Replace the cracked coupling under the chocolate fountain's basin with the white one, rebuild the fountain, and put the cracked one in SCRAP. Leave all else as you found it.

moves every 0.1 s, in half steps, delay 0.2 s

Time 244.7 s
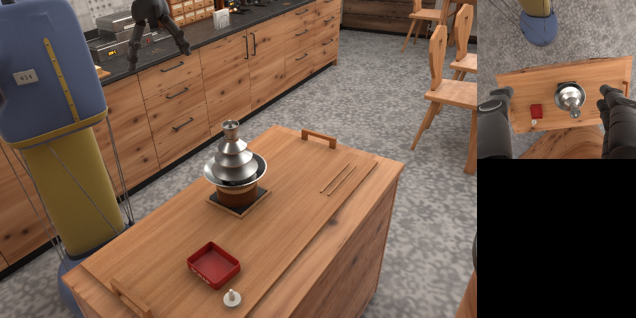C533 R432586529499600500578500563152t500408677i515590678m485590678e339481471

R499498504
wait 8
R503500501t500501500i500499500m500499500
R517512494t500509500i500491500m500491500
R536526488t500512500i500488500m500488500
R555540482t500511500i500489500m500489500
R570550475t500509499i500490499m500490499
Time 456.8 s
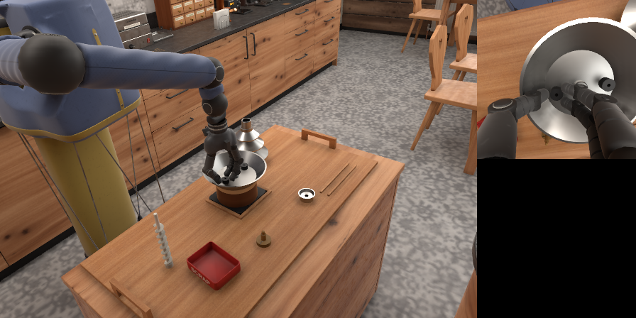C533 R473682500500600500575500567020t500475676i515518678m485519679e403553429

R499498503500414500500e501490504
R501498502500410500500
R501498502498408501500t500500501
R499498503498406501500
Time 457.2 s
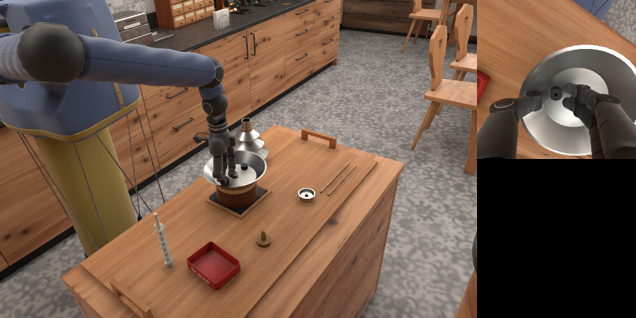C533 R473682500500600500515500599023t500476676i515522678m485523678e404549431

R499498504498404501500
R499500504500404500500t500505500i500496500m500495500e504478511
R499502503500404500500t500501500
R499502503498410501500m500495500
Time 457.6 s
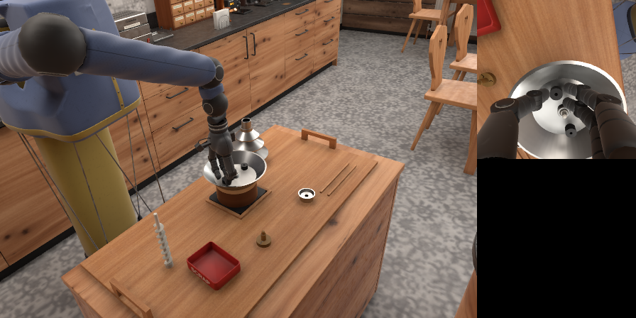C533 R473682500500600500446500584024t500476677i515522678m485523678e405545433

R499502504500444500500i500496500m500494499e505490509
R499502504i500496500m500494500
Ri500496500m500495500
R498498501499508498500i500496500m500495500
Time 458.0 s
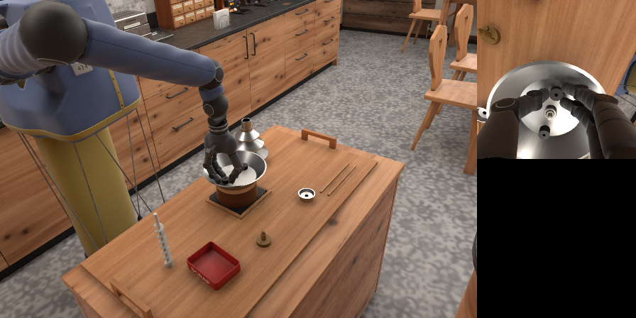C533 R473683500500600500411500545018t500476677i515518678m485516678e406540435

R499498503499540498500i500496500m500499500
R499498503500578500500t500505498i500499499m500497498e498528488
R501498502501594502500t500508497i500497498m500495497
R499500503500596500500t500511496i500496498m500493497e497532486
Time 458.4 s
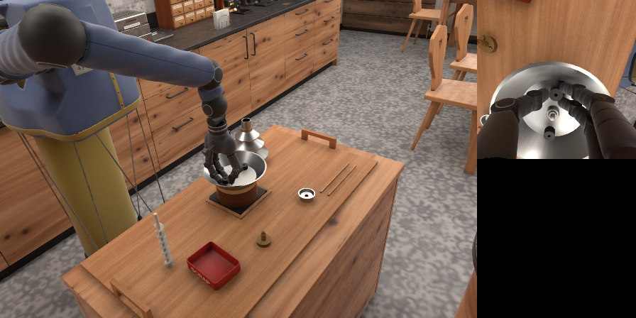C533 R473683500501600500423501563016t500476677i515514678m485513679e405541434

R499498503500596500500i500495498
R499498503502596499500e496532487
R497498503502596499500
R497498503500596500500
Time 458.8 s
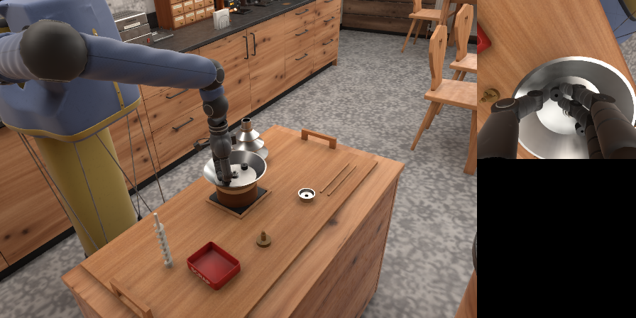C533 R473683500500600500485500599014t500478676i515514677m485513678e405548432

R499498503500596500500e496528489
R497498505500596500500
R497498505500596500500e497528491
R499498504502596499500
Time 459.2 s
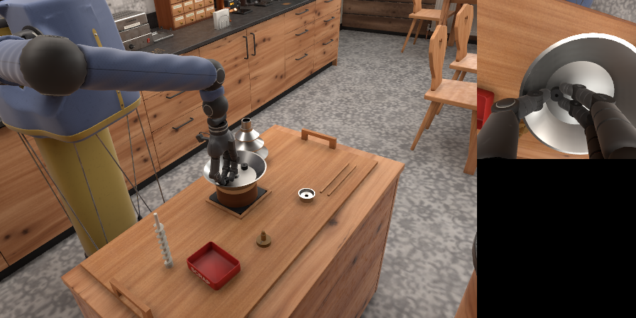C533 R473683500500600500555500583013t500478676i515515677m485514678e404554429

R497498505502596499500e497530492
R497498505500596500500
R499498504500596500500m500492497e497526492
R499498504502592499500t500506498i500496498m500493497
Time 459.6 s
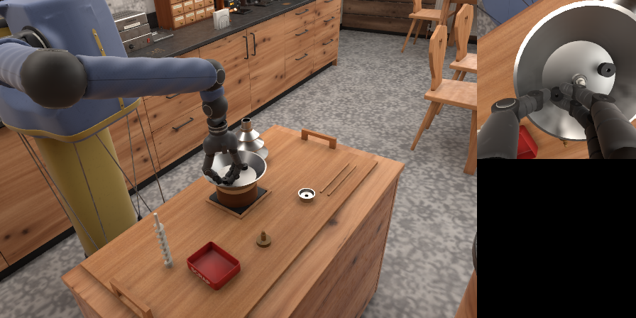C533 R473683500500600500597500525013t500479676i515515677m485514678e403559427

R499496504500558500500t500502499i500498499m500497499e499506498
R499494504500518500500t500499500i500501500m500501500e502476506
R499494504500474500500t500498500i500502500m500502500e504458511
R499492504500440500500t500497500i500503500m500503500
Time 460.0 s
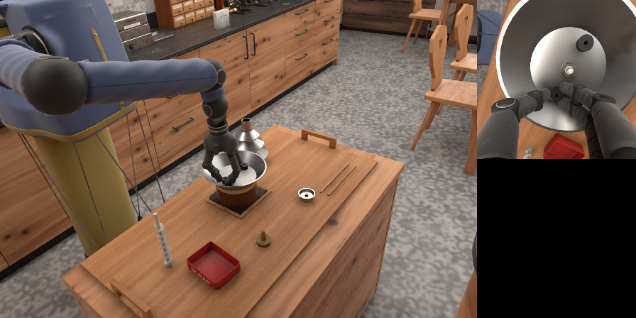C533 R473683500500600500596500472015t500478676i515515677m485514678e403563426

R499492504500424500500t500497500i500503500m500503500e503478508
R499494503498416501500t500498500e503476508
R500492500498408501500t500501500m500501500
R499494503500404500500t500503500e500478506
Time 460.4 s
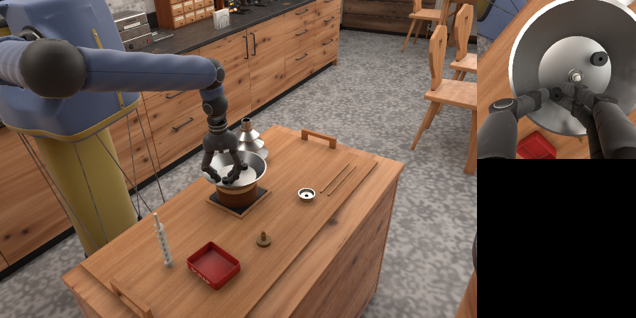C533 R473682500500600500599500517021t500475676i515518677m485518678e403555428

R499496503500404500500t500502500i500502500m500505500
R499496503498406501500i500503500m500504500
R499498503498412501500e504496505
R501496502498414501500
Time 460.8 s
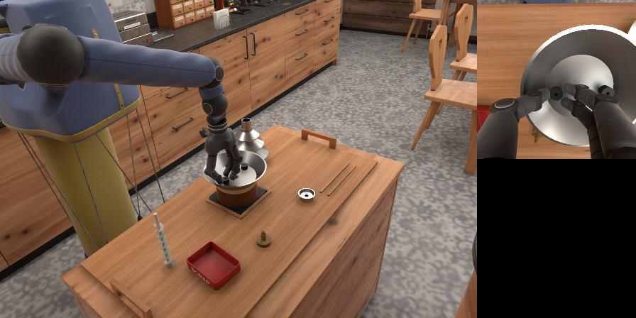C533 R473682500500600500563500578021t500476676i515520678m485520678e404549430

R501498502500412500500
R501498502500408500500e504476511
R499498503498404501500
R499498504497404499500
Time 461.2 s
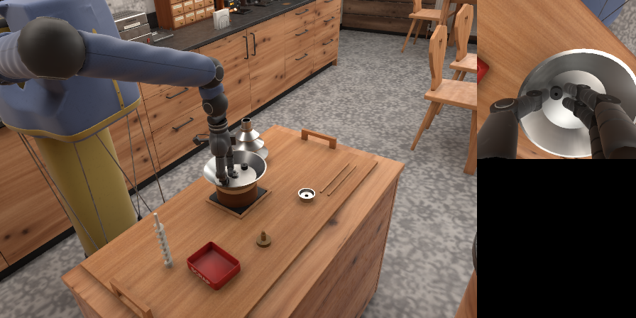C533 R473682500500600500500500600023t500476676i515522678m485522678e404546432

R499500504500404500500t500505500i500496500m500494499e504478513
R499502503498404501500t500500501
R499502503498408501500t500499500m500494500
R497504503500440500500t500499499i500496500m500495500e506490511
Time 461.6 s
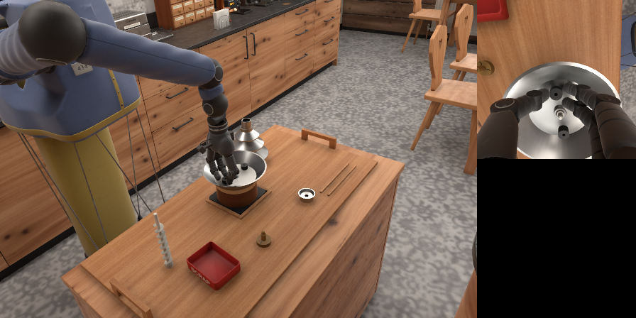C533 R473682500500600500433500574021t500477677i515521678m485520678e406540435

Rt500500499i500496500m500496500
R499498503m500495500
R501498502500504500500i500496500m500499500
R501498502500536500500i500496500
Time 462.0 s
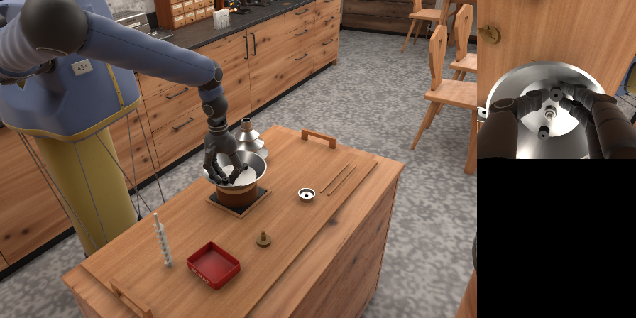C533 R473683500500600500411500545017t500476676i515516678m485515678e407536438

R499498503500576500500t500503499i500499499m500497498
R499500503500594500500t500506498i500497498m500493497e496534482
R501498502500596500500t500509497i500496498m500491497
R501498502500596500500m500493498e494532483
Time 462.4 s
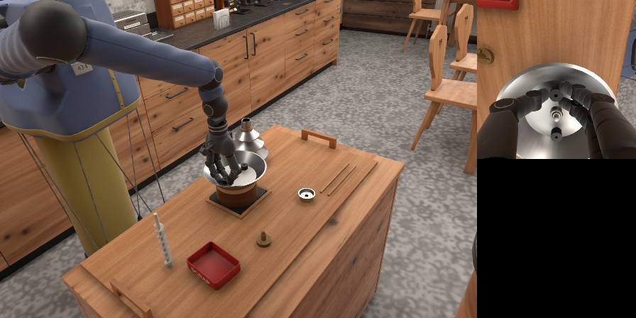C533 R473683500500600500434500575016t500476676i515514678m485514678e406539436

R499498503501596497500
R499496504499596498500m500492497e495530485
R499498503500596500500
R499498503502596499500e496526489
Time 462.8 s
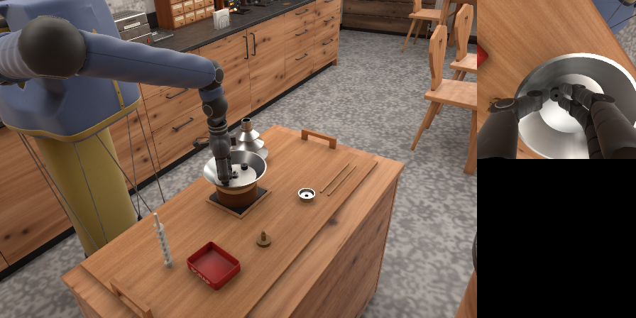C533 R473683500501600500502500600014t500478676i515514677m485514678e405546432

R499498503502596499500
R499498503500596500500
R499498503500596500500e496530489
R499498503500596500500
